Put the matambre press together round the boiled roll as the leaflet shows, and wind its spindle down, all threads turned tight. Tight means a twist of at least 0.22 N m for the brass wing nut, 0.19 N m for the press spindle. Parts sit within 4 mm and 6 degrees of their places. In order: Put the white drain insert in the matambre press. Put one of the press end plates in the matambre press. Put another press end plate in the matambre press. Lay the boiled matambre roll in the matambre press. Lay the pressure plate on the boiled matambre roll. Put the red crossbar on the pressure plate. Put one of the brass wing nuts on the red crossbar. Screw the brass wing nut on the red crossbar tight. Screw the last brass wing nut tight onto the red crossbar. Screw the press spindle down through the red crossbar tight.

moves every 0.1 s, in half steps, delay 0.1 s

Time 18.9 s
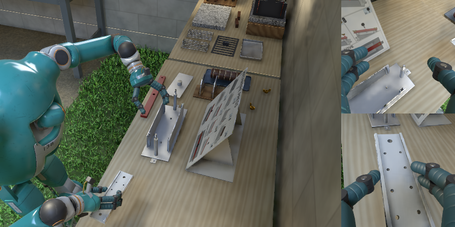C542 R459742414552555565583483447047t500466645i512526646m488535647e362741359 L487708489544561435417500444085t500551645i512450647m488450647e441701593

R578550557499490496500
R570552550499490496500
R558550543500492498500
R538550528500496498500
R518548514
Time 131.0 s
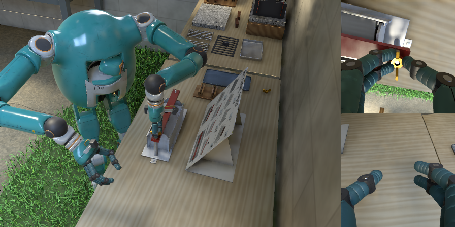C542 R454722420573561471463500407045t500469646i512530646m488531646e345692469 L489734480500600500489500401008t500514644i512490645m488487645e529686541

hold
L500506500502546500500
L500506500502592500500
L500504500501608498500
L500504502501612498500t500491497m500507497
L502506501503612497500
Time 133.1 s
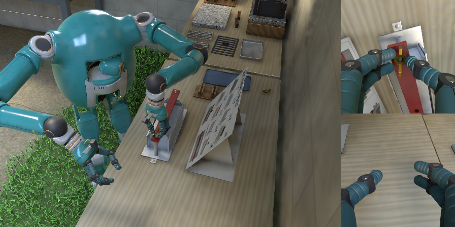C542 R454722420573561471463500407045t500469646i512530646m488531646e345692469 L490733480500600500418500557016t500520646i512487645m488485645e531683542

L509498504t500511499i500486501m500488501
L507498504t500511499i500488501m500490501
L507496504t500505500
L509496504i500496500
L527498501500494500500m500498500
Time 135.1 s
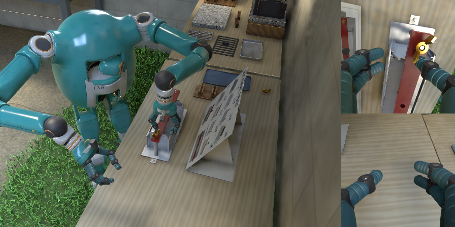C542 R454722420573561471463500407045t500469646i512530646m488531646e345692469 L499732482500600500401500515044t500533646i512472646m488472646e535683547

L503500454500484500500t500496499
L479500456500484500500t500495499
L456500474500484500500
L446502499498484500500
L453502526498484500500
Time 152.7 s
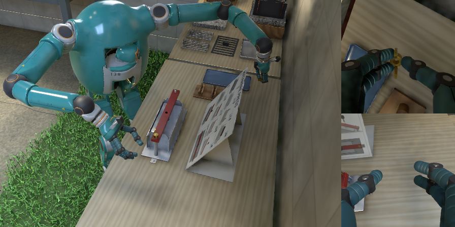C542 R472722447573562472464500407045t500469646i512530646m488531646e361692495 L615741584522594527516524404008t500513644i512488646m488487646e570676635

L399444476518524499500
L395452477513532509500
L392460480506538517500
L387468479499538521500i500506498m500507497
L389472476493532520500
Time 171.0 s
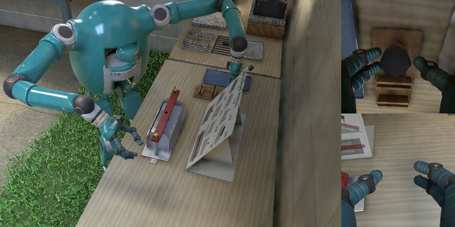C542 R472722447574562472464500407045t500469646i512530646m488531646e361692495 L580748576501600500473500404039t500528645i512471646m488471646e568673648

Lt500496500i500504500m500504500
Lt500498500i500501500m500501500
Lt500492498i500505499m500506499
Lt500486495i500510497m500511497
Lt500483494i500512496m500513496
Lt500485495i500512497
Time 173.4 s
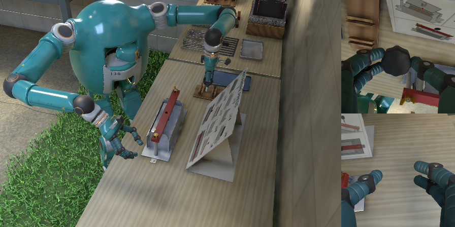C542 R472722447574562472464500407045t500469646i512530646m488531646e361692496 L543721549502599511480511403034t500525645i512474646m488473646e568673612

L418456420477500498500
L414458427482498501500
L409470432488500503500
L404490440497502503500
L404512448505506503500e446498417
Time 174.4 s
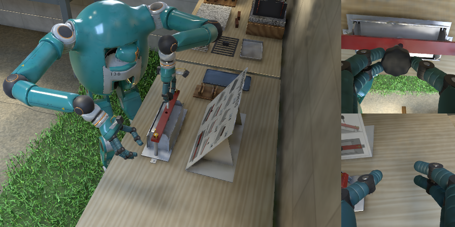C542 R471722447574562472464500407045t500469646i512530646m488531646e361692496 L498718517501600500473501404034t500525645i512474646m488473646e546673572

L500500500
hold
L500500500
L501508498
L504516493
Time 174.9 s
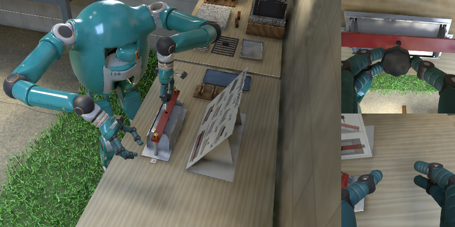C542 R472722447574562472464500407045t500469646i512530646m488531646e361692496 L498718516501600500473500404034t500525645i512474646m488473646e546673572

L504518493
L503514497
L502514500
L500512500
hold
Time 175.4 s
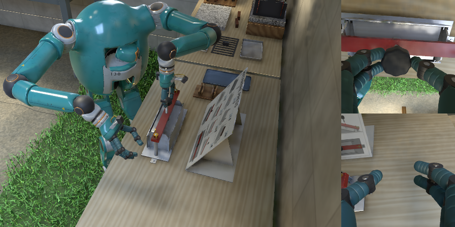C542 R472722447574562472464500407045t500469646i512530646m488531646e361692496 L499722515501600500473500404034t500525645i512474646m488473646e546675572

L500502500
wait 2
L498504500500548500500
L498504500502594500500
L496504501501610498500
L496504501501610498500
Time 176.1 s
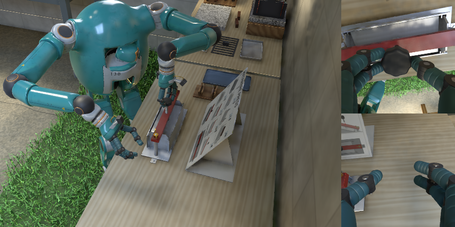C542 R472722447574562472464500407045t500469646i512530646m488531646e361692496 L499723515500600499442500418034t500525645i512474646m488473646e546676572

L498504500501612498500
L499504502503612497500
L499504502503610497500
L499504502501612498500
L499504502501612498500
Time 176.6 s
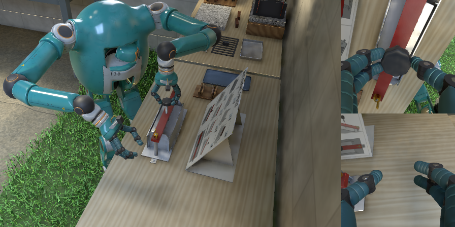C542 R472722447574562472464500407045t500469646i512530646m488531646e361692496 L498723516500600499402500518034t500525645i512474646m488473646e547677572

L500502502501604498500
L500496502501566498500
L500490500
hold
L498492500500502500500
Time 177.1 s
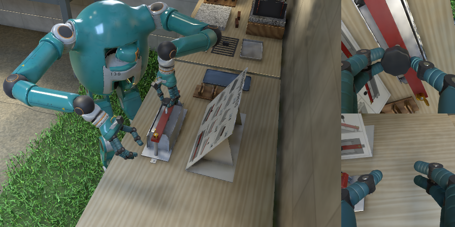C542 R472722447574562472464500407045t500469646i512530646m488531646e361692496 L498722516499600499429500570034t500525645i512474646m488473646e547678572

L498492500
hold
Lt500489497i500510497m500511497
L500496498t500496499i500503499m500504499
L503498497t500501500i500499500m500499500
L510498500t500502500i500497500m500498500
L519500501t500502499i500496500m500496500
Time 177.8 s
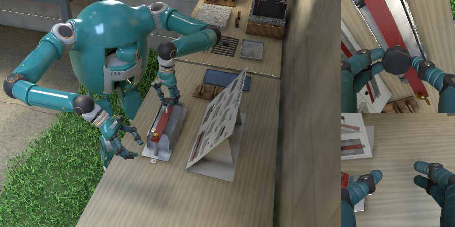C542 R472721447574561471464500407045t500469646i512530646m488531646e361692496 L499722516499600499430500571037t500528646i512473646m488472647e547677572

L532504502t500502499i500495500m500495500
L542504502502498500500t500505499i500494500m500495500
L548504494501486498500t500503500i500496500
L550504485500476498500
L540504471500472500500
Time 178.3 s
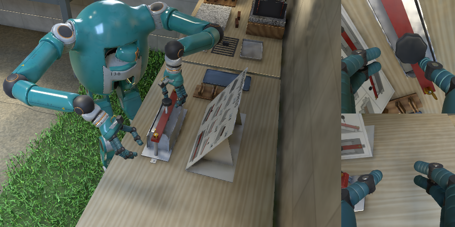C542 R472722448574561472464500407045t500469646i512530646m488531646e361692496 L507722516500600500425500567057t500541646i512467646m488467646e550677576

L525504459500470500500t500492499
L500504451498468500500t500490499
L473504451496466501500t500493499
L458502473498468500500
L455504495498468500500t500504501
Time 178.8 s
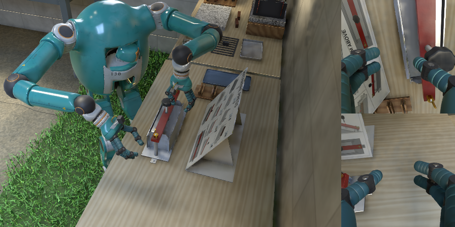C542 R472722447573562472464500407045t500469646i512530646m488531646e361692496 L511722507499600500412500547046t500530644i512467646m488466646e546677572

L461504516500470500500t500505501
L463504532500470500500t500507502
L473504548500470500500t500508502
L492506558502472500500t500507501
L512504555500472502500
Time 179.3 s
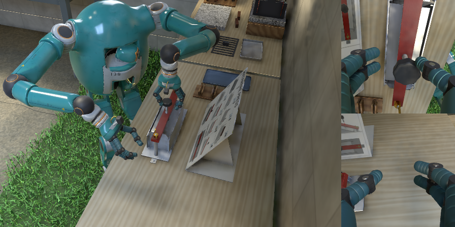C542 R471722447574561472464500407045t500469646i512530646m488531646e361692496 L501722513500600499402500518052t500536646i512467646m488466646e547677572

L526504547500472502500t500501500
L539504531502472501500t500499500
L545502515502470500500t500497500
L547502497500470500500t500494500
L544502477500470500500t500490499
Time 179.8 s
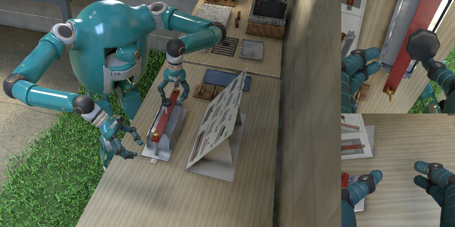C542 R471722448574561472464500407045t500469646i512530646m488531646e361692496 L508723523499600500400500493060t500544646i512467646m488466646e554678581

L532502455498466499500t500488499
L513502437496462499500t500492499
L482504453500466500500
L464500472498468499500t500503501
L454500491498470499500t500504501
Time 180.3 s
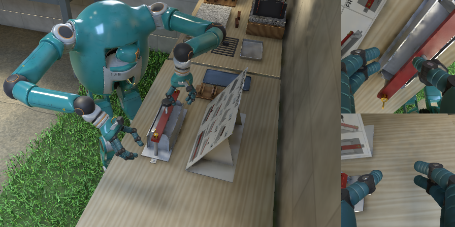C542 R472722447573562472464500407045t500469646i512530646m488531646e361692495 L511723514500600500406500465045t500529644i512466646m488466646e550677575

L450502506500472500500t500505501
L450504523500474502500t500507501
L455504542500474502500t500505501
L474502554500472500500t500502500
L495502555500472500500
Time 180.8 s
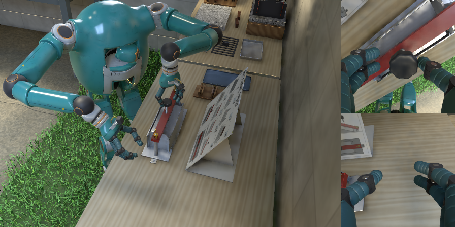C542 R471722447574561472464500407045t500469646i512530646m488531646e361692496 L500723519500600499420499441054t500537646i512467646m488466646e549678575

L516504546500472502500t500498500
L530504536500472502500t500496500
L542502520502470500500t500492499
L552502501502468500500t500489499
L553502474500464498500t500491499
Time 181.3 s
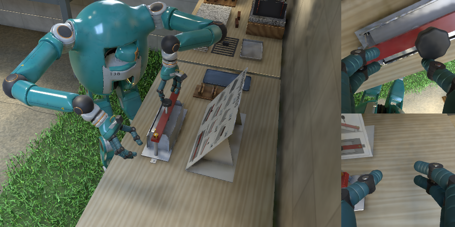C542 R471721448574561471464500407045t500469646i512530646m488531646e361692496 L503723530499600500436500424053t500537645i512467646m488466646e556678583

L537504458498464500500t500499500
L505502455500468500500t500502501
L483498459500470500500t500503501
L467498467500472500500t500505501
L458502473498474500500t500507501
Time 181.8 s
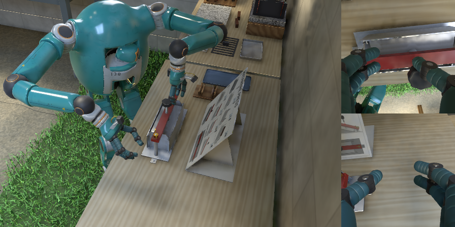C542 R472722447574562472464500407045t500469646i512530646m488531646e361692495 L509723521499600500460500409045t500529645i512466646m488466646e553678579

L466502486498484500500t500507501
Lt500504500
hold
L502500500t500499500
L498500499
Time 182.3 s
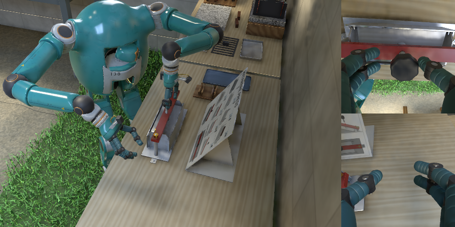C542 R471722447574561472464500407045t500469646i512530646m488531646e361692496 L503723518500600499472499404054t500538646i512466646m488466646e549678575

L476500504500496500500t500498500
L458500513500490500500e489492488
L457500527500488500500
L470500538500486500500t500497499
L491502546500486500500
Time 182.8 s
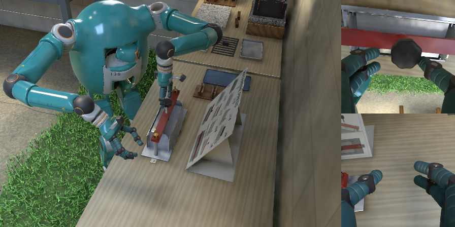C542 R471722447574562472464500407045t500469646i512530646m488531646e361692496 L495723521500600499479499402054t500538646i512466646m488466646e548676574

L510502547500486502500t500495499
L530502538502486500500
L547502523502484500500t500493499
L558502500502482500500t500497500
L549502481500484500500
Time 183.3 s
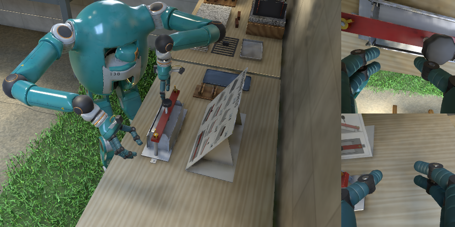C542 R471721448574561472464500407045t500469646i512530646m488531646e361692496 L498723531500600500489499401046t500530644i512466646m488466646e554677580

L532502465500484500500t500505501
L516502457500484500500t500507502
L494502452500486500500t500509502
L476500454500488500500t500510502
L456500466500488500500t500510501
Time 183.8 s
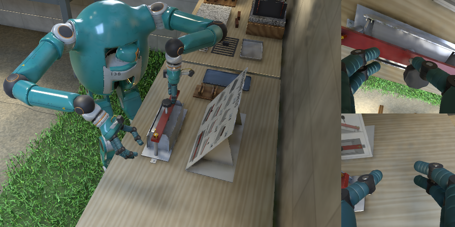C542 R472722448573562472464500407045t500469646i512530646m488531646e361692495 L505724523500600500504500400046t500530645i512466646m488466646e553677579

L446502483500488500500
L449500502498488500500t500502500
L458500521498488500500t500499500
L471502534500488500500t500497500
L486502543500488500500t500495499
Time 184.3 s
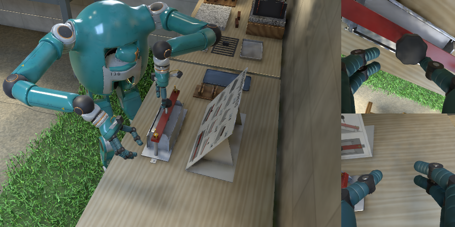C542 R471722447574561472464500407045t500469646i512530646m488531646e361692496 L493724520500600500516500401057t500540646i512466646m488466646e546677572

L505502544500486500500t500492499
L527502541502484500500t500491499
L550502527502484500500t500493499
L555502507500484500500t500499500
L548504484500484500500t500503501
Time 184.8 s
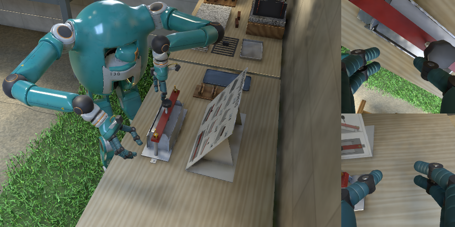C542 R471722448574561472464500407045t500469646i512530646m488531646e361692496 L494724530500600500526500404046t500529644i512466646m488466646e552677578

L535502468500484500500t500505501
L518500456500484500500t500507501
L501500448500486500500t500509502
L480500452500488500500t500510501
L459500461500488500500t500508501
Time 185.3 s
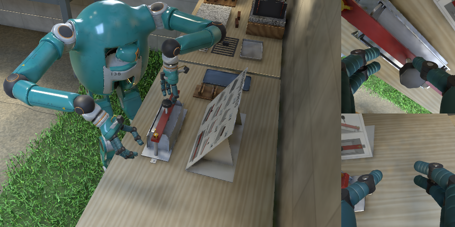C542 R472722448573562472464500407045t500469646i512530646m488531646e361692496 L502724521500600500542500409050t500534646i512466646m488466646e550677575

L451500479498488500500
L452500498498488500500t500500501
L457502517500488500500t500497500
L467502531500488500500
L482502542500486500500t500492499
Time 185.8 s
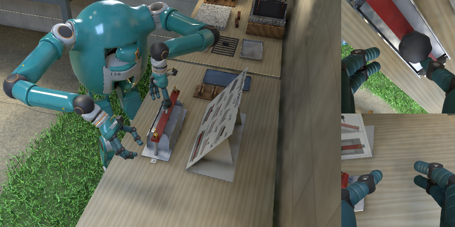C542 R472722447574562472464500407045t500469646i512530646m488531646e361692496 L491724519500600500551500414058t500542646i512466646m488466646e544677570

L502502549500486500500t500490499
L526502553502484500500t500490499
L547502546502482501500t500496499
L552502518500484502500
L553500489500484500500t500503500
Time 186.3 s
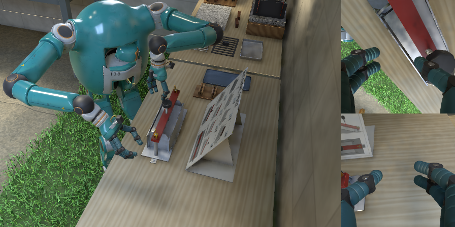C542 R472722448574561472464500407045t500469646i512530646m488531646e361692496 L492725530500600500561500421048t500532645i512466646m488466646e550677576

L545500464502486500500e506492509
L530500449500486500500t500502501i500501500m500501500
L508500440500486500500
L490502443500488500500
L488502462
